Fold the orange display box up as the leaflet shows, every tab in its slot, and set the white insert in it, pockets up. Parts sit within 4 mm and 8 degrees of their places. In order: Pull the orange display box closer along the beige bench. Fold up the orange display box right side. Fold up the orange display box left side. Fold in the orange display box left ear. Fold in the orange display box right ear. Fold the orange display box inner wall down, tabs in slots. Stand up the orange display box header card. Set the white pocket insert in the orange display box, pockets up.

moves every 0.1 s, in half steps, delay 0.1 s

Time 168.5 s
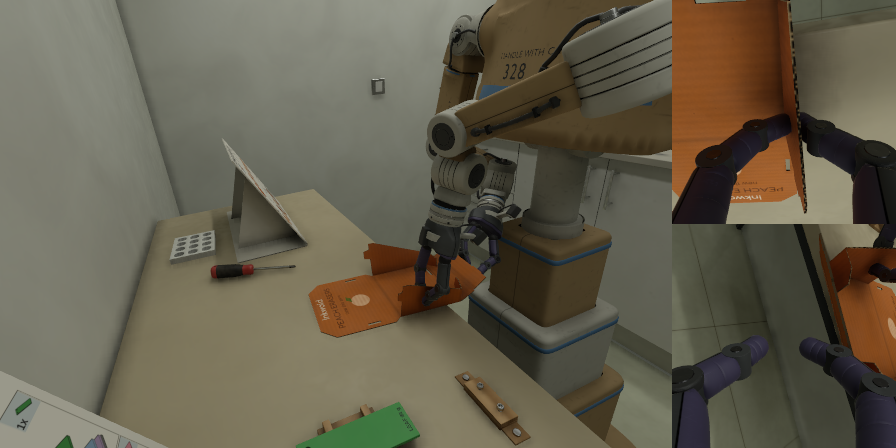C523 R568603416453553429423437504022t500480646i500519647e580556514 L532596382475596493524500403000t500512645i500499645e575502348

hold
hold
R487496482498518504500 L501500504493500497500
R471490466497532507500 L500500507486500498500
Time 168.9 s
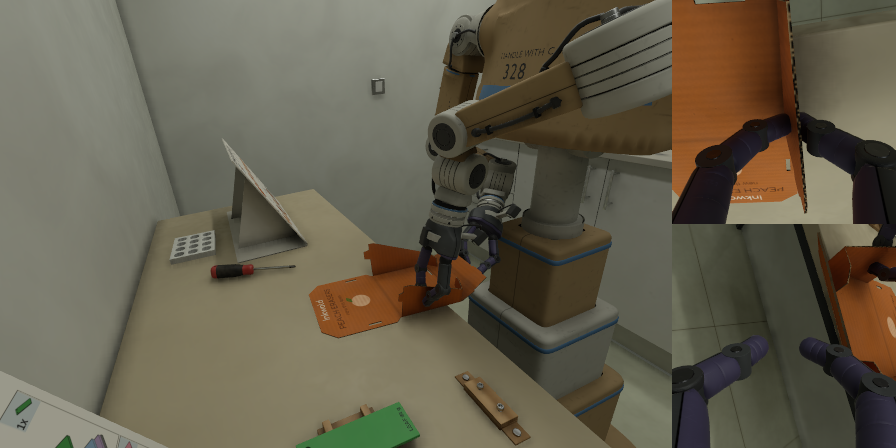C523 R568603416453553429423437504022t500480646i500519647e580556514 L532596382475596493524500403000t500512645i500499645e575503347

R471474474501524504500 L503500508483500497500
R476460487 L502500506482500496500
R472458495503498493500 L502500506488500496500
R465460495504492488500e444492511
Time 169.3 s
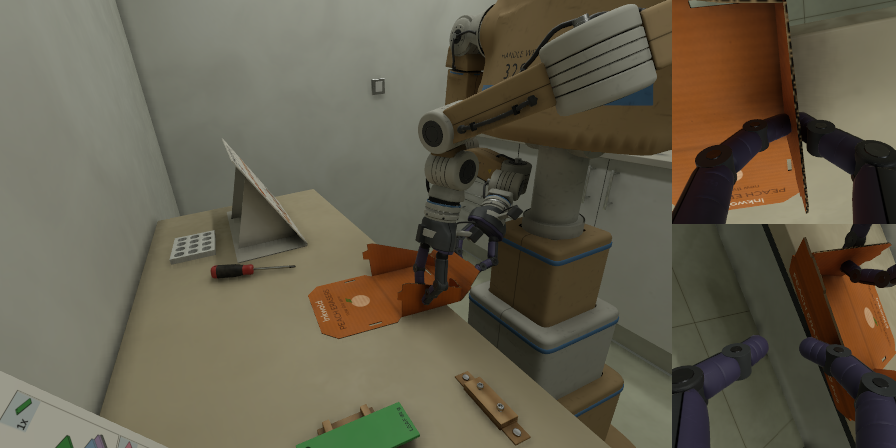C523 R562598411441551437426435516022t500480646i500519647e586558505 L532596383477596483524488404000t500512645i500499645e572503357

R463468492505488487500
R463476492507488483500
R465482493507490483500
R468486493507494483500
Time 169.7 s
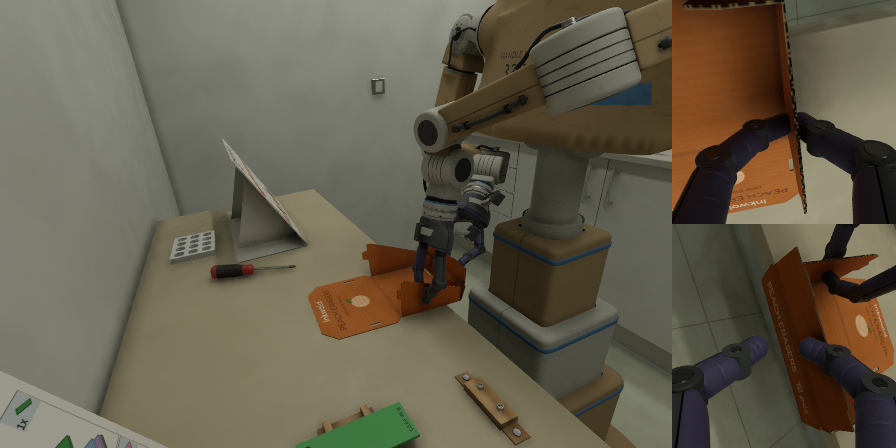C523 R554592409452559436418443508021t500480646i500518646e574555508 L532596384478596481524486404000t500512645i500499645e572503359

R473494492508496480500
R475500493507496478500i500502501
R479506495507496478500i500503501
R482512498507496478500i500504501
